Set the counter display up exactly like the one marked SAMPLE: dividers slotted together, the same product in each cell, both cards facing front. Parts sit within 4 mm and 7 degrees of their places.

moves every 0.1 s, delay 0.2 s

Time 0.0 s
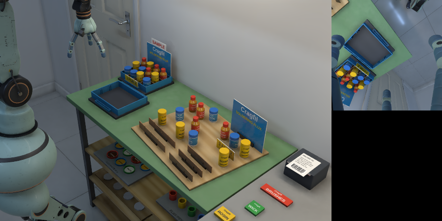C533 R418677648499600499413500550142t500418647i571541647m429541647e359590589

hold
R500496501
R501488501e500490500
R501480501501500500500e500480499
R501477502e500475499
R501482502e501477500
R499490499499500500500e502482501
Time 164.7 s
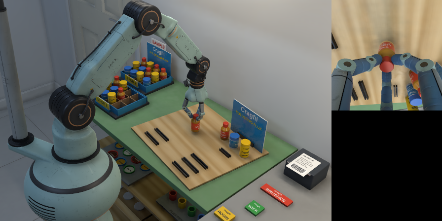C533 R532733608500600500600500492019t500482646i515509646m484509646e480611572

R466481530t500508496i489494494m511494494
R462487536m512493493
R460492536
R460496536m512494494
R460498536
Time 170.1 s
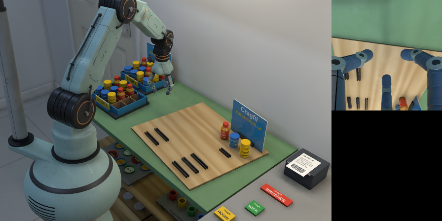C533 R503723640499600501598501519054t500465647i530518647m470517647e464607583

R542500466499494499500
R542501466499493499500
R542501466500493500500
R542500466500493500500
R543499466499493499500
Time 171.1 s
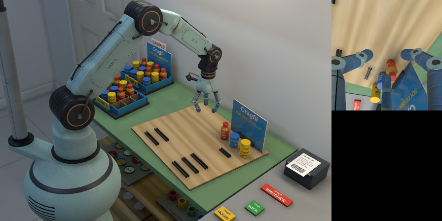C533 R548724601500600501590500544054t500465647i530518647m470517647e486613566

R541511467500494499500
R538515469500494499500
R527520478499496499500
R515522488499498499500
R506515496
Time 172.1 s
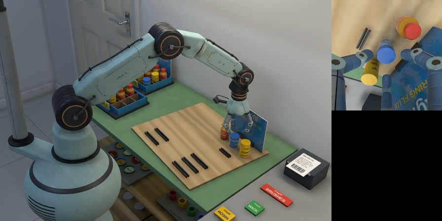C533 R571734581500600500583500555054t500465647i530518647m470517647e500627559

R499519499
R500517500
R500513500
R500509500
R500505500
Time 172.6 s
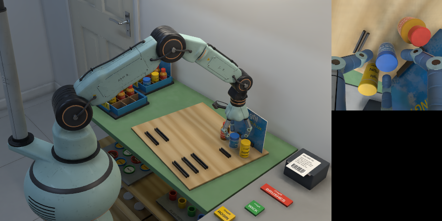C533 R571743581500600500583500555054t500465647i530518647m470517647e502631559

hold
hold
Rt500506500i495497500m505497500
Rt500512500i490494500m510494500
Rt500512500i490494500m510494500
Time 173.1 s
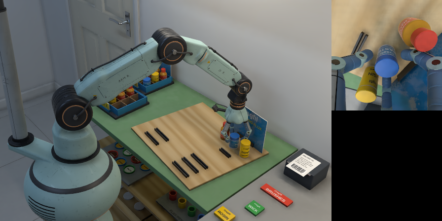C533 R571744581500600500583500555052t500467647i530517647m470517647e503632560

Rt500502499i497498499m503498499
Rt500503498i495497497m506496497
Rt500506497i492496496m510494496
Rm509495496
Rt500508498
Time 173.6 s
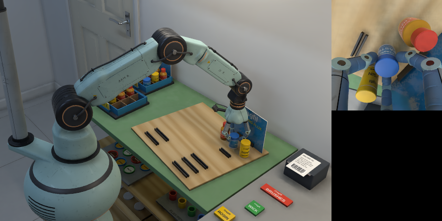C533 R571744581500600500583500555036t500474646i522512646m477513646e503632560

Rm509495497
Rt500507498
Ri492496497
hold
hold
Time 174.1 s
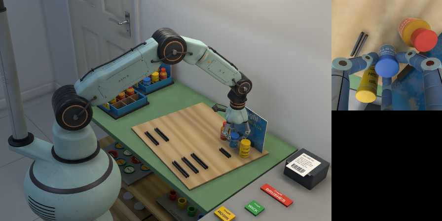C533 R571744581500600500583500555035t500476646i522513646m477514646e503632560

R500493500
R500485500
R497475501m509493496
R493467503
R483461509500502500500t500508497i490495497m511492495
R472461515500505500500t500509496i489494496m513492494
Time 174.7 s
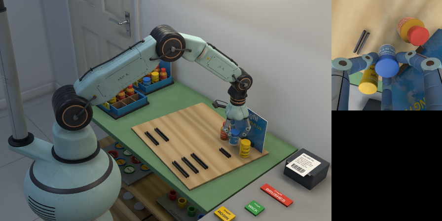C533 R570736581500600500583500555035t500476646i522513646m477513646e499625559

R462469520500506501500t500510496
R457478523500507501500i489493495m513492494
R454486524500507501500
R452491525500507501500
R451495526501508501500
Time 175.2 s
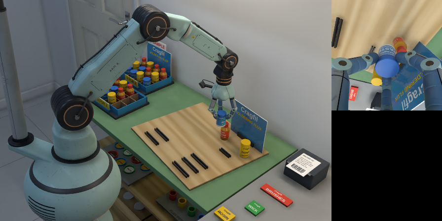C533 R552720592501600500589499547034t500476646i522512646m477513646e484608562

R451498526501508501500
R451499525500507501500
R451500525500507501500
R451500526500507501500
R451500526500507500500
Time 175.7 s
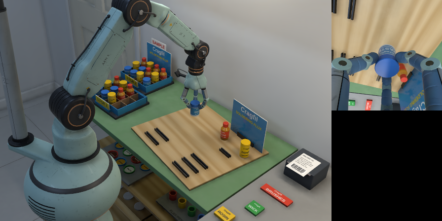C533 R526718606500600500594500534034t500476646i522512646m477513646e469600568

R451500525501508501500
R451499525501508501500
R451500525500507501500
R452500525500507501500
R452500526501507501500
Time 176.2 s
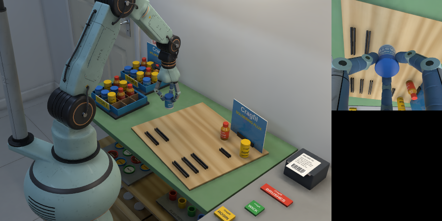C533 R499718620501600500598499520034t500476646i522512646m477513646e456596573

R451500526501507501500
R451501525500507501500i488494495m512491494
R451502525500507501500
R451505525501507501500
R451509525501507501500
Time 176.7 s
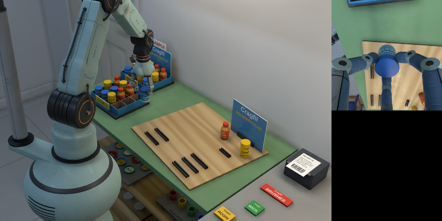C533 R473718635500600499600500506034t500476646i522512646m477513646e445596579

R454516524500507501500
R459522522500507501500
R472527515
R486526507501501500500
R496516502
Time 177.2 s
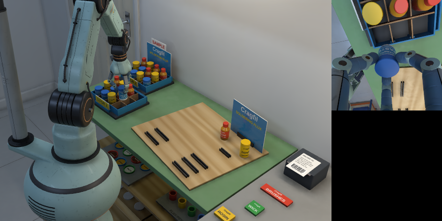C533 R449727648500600499600500493034t500476646i522512646m477513646e437602591

R500505500
hold
hold
R500509500500500501500
R499518499500501501500
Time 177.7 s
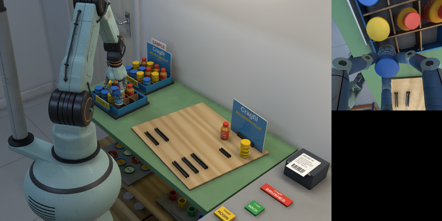C533 R447733649500600500600500493034t500476646i522512646m477513646e437604593

R499522499
R499521500
R500517500
R500511500t500508497i492495497m509493496
R500505500t500503499i497498499m503498499
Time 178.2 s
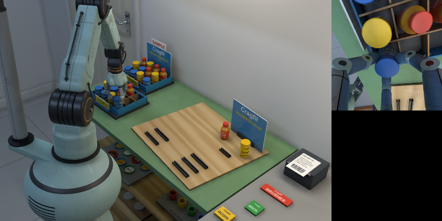C533 R447742649499600500600501492034t500476646i522512646m477513646e438610598

Rt500499500i501501500m499501500
Rt500497500i503502500m497501500
Rt500495500i504502500m496502500
Ri503502500
Rt500496500
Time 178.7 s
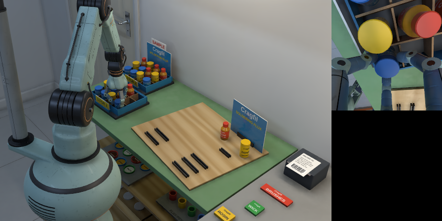C533 R447744649499600500600501492041t500472646i525514646m474514646e438611599

Ri502501500
Rm500501500
Rt500499500
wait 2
R500493500
R501485499t500498500i502501500m498501500
R506477496
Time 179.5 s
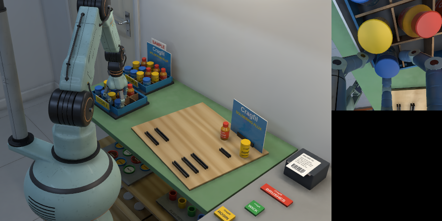C533 R447744649499600500600501492048t500468646i528516646m473516646e438610598

R513473492500499500500
R525475486
R537480479500498500500
R543486475499497500500
R545491474499497500500
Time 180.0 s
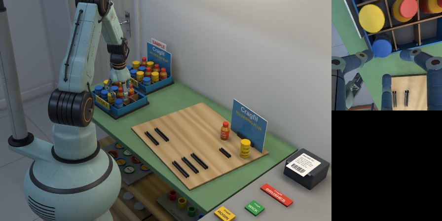C533 R455732644499600501600501494052t500466646i529517646m471517646e442602588

R545495474500498499500
R545497473500498499500
R545499474499497499500
R546499474499497499500
R546500473499498499500
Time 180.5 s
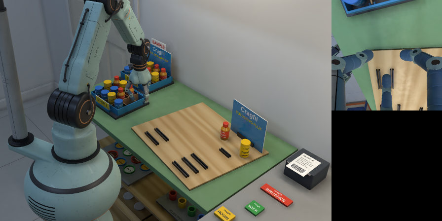C533 R479728629499600501600501499052t500466646i529517646m471517646e453598579

R545500473499498499500
R545500474500497499500
R545500474500497499500
R545501473499498500500
R545500474499498500500
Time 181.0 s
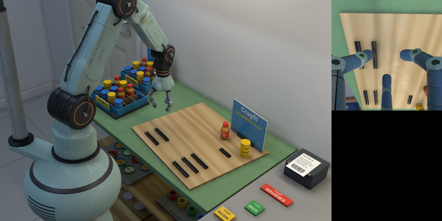C533 R503727614499600501600500504052t500466646i529517646m471517646e464599572

R545500473500498499500
R545500473500497499500
R545500473499497499500
R546500474499498499500
R546500474500498499500
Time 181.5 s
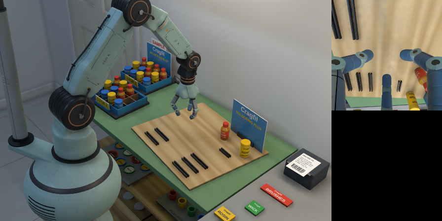C533 R527727599499600501600501509052t500466646i529517646m471517646e477604566

R545500473500497499500
R545500473
R544501474499498499500
R545501474499497499500
R545502474500497499500
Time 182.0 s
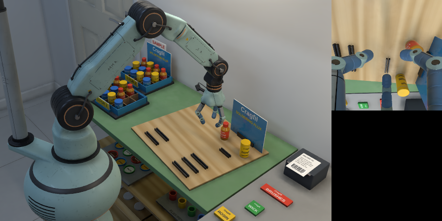C533 R552727584499600500599501513052t500466646i529517646m471517646e489612559

R545503473500498500500
R543504474500498500500
R534508480500498499500
R522510487
R511507493
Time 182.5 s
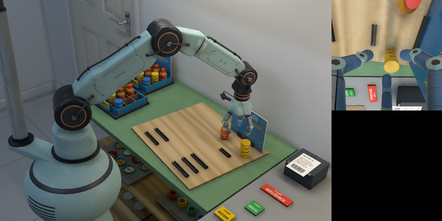C533 R575729569499600500598501518052t500466646i529517646m471517646e502626551

hold
hold
hold
R500508501
R501517500
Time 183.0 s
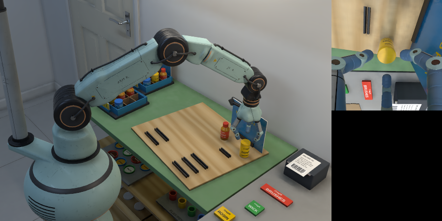C533 R579732566500600500598500518052t500466646i529517646m471517646e504629551

R501521500
R500520500
R500515500
R500510500
R500505500
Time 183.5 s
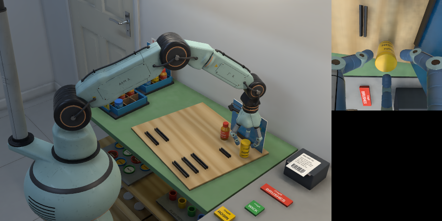C533 R580741566500600500598500518052t500466646i529517646m471517646e506634551

hold
hold
Rt500505500i496498500m504497500
Rt500511500i490495500m510494500
Rt500511500i490495500
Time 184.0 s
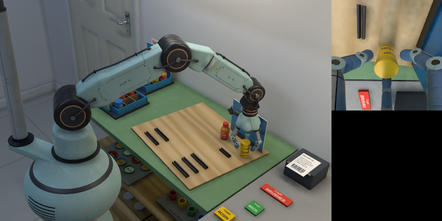C533 R580742566500600500598500518050t500467646i529516646m471516646e507635551

Rt500501500i499499500m501499500
Rt500502498i497498498m504498498
Rt500506497i492495496m509495496
Rt500509497i490494495m511494495
Rt500509497i490494496m511494495
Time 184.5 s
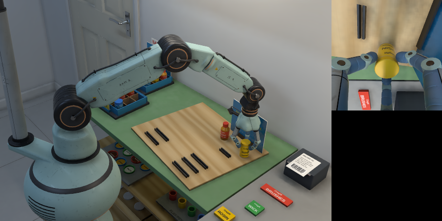C533 R580742566500600500598500518034t500475646i522513646m478512646e507635551

Ri490494496
hold
Rm510493496
hold
hold
R500493500
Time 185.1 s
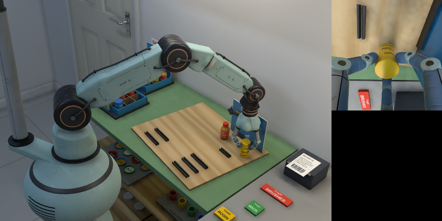C533 R580742566500600500598500518033t500475646i521512645m479512646e507635551

R499486501
R494478505
R486473510t500509497i489494496m511493495
R473474519500501500500
R463480526500502500500
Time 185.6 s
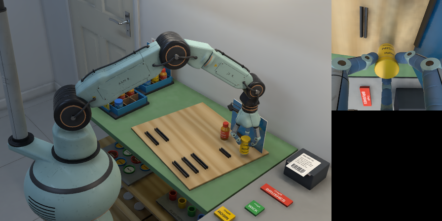C533 R578735568500600500598500518033t500475646i521512645m479512646e503628552

R457486531500503501500
R456491532500503501500
R456496532500503501500
R455498532500503501500
R455499532500502501500
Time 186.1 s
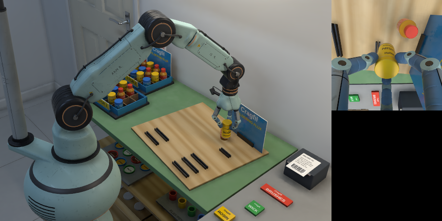C533 R557727583501600500599499514033t500475646i521512646m479512646e489613560

R456499532500502500500
R456499531500503500500
R455500532500503501500
R455500532501503501500
R456500532501503501500
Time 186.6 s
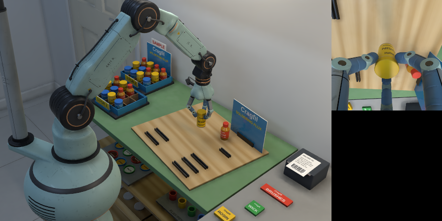C533 R533727601501600499600499509033t500475646i521512646m479512646e476605569

R456500531
R455499532500502501500
R455499532500503501500
R456500532501503501500
R455500532501503500500
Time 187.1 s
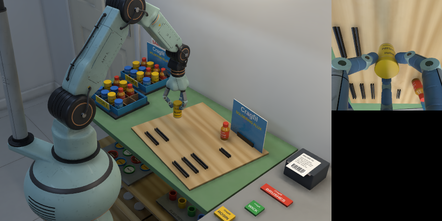C533 R509727619500600499600500504033t500475646i521512646m479512646e465602577

R455500532500503500500
R455500532500503501500
R455500532501502501500
R455500531501502501500
R455501531501503501500
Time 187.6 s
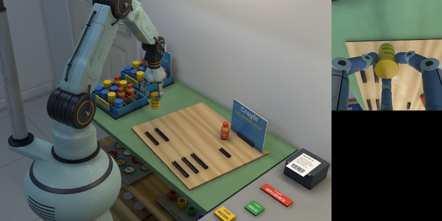C533 R485727638500600499600500498033t500475646i521512646m479512646e453603585

R455502532500503501500
R457504531500502500500
R466508524501502500500
R477510516
R489507508
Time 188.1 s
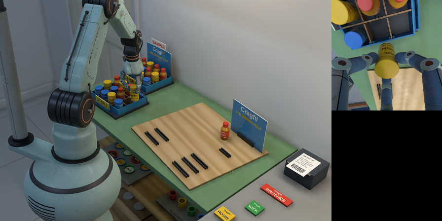C533 R462728655501600499600499494033t500475646i521512646m479512646e443607594

hold
hold
hold
hold
R500508500
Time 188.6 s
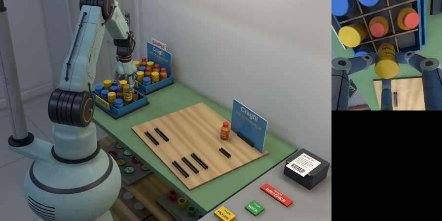C533 R457731658500600500600500493033t500475646i521512646m479512646e442609596

R500517499501500500500
R500522499
R500520500
R499515500
R500510500t500507497i492494496m509495496
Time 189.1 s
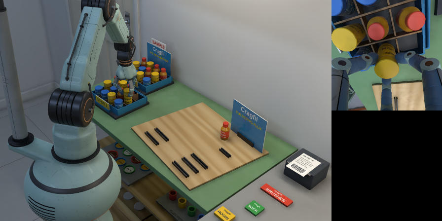C533 R457738658500600501600500493033t500475646i521512646m479512646e443613600

R500505499t500502499i497498499m503498499
Rt500499500i501501500m499500500
Rt500497500i502502500m497502500
Rt500496500i504503500m496502500
Ri503502500
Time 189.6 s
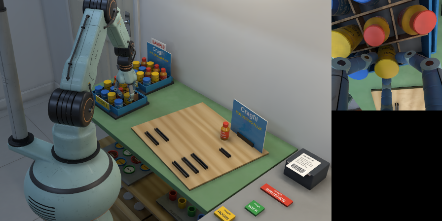C533 R457742658500600501600500493036t500474646i522513646m478512646e443614601

hold
Rt500498500i502501500m498501500
Rm498501500
Ri502501501m498501501
hold
Rt500499501
hold
R500499500
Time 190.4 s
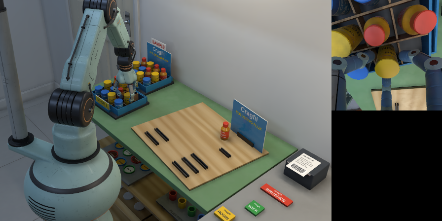C533 R457742658500600501600500493048t500468647i528516647m472515647e443614601

R500492500
R501483500t500505500i495497500m505498500
R507476496500499500500t500504499i496497499m505498499
R515473492t500504500i496498500m504498500
R527476485499497500500t500504498i495497498m505497498
R539482479499496500500t500501500i499500500m501500500
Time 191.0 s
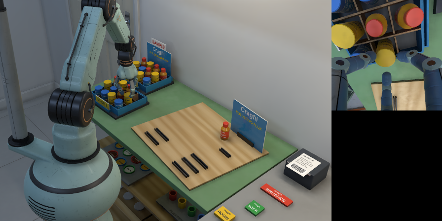C533 R460732656500600502600500494039t500472646i524514646m476514646e443609595

R545489476500495500500
R546493475500495500500i501501501
R546496474499495500500
R546497475499495499500
R546499475499495499500
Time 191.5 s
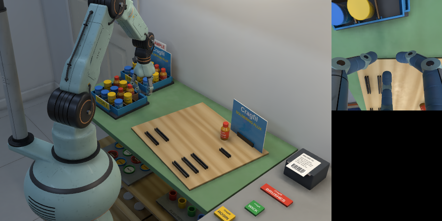C533 R483726643499600501600501503037t500473646i523514647m478513646e454604586

R546500475499495499500
R547500475499496499500
R546500475500496499500
R546500475500495500500
R546500474499495500500
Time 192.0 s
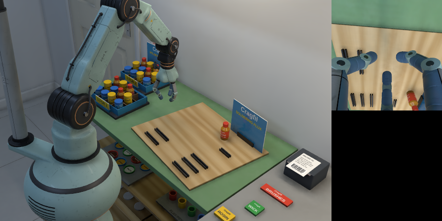C533 R508726628500600501599500511037t500473646i523514647m478513646e465605580

R546500475499495499500
R546500475500495499500
R546501475500495499500
R546501474499495499500
R546501474499495499500
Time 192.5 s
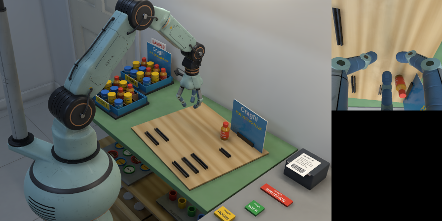C533 R533726614500600501598500521037t500473646i523514647m478513646e478609573

R546501475500496500500
R546503475500496500500
R543505476499495499500
R534508481499496499500
R523510488500498499500
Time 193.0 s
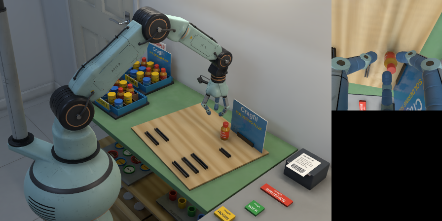C533 R558727599499600500595501530037t500473646i523514647m478513646e491619567

R512507494
hold
hold
hold
R500511500
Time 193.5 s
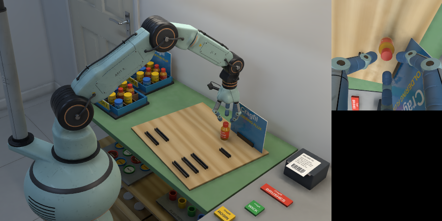C533 R564730596500600500595500532037t500473646i523514647m478513646e495623565

R499521501
R499521501
R500515500
R500508500
hold
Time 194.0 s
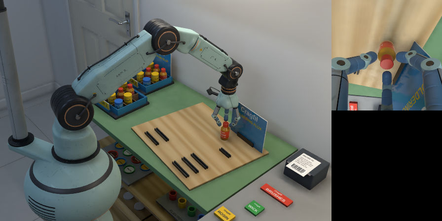C533 R564738596500600500595500532037t500473646i523514647m478513646e497627567

hold
Rt500506500i495497500m504497500
Rt500512500i490494500m510494500
Rt500512500i490494500m510494500
Rt500502499i496497499m503498499
Rt500504497i493495496m507495496
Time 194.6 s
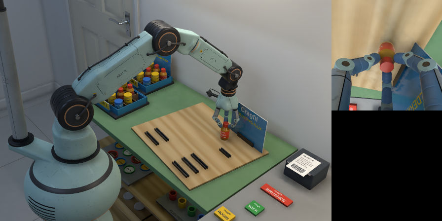C533 R564738596500600500595500532021t500482647i516510647m484510647e497628567

Rt500509495i488493493m512493493
Rt500508497i491496495m509495495
Rt500507497
hold
hold
